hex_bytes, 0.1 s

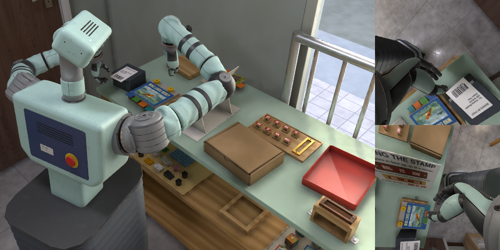R -62 839 1386, -16 67 73, 14 74 -65, 29, tips 13 18 104, 18 60 105, 3 60 105. L -366 1013 1591, 47 67 58, 42 -74 52, 25, tips 13 -21 105, 17 -58 105, 3 -58 105. Base. Camera 1139, 0 63 77, 100 0 0

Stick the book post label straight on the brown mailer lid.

805801801800800800A198008008008008008008008008007F97F58A1800800800B0C800800800800800800800800800800800800
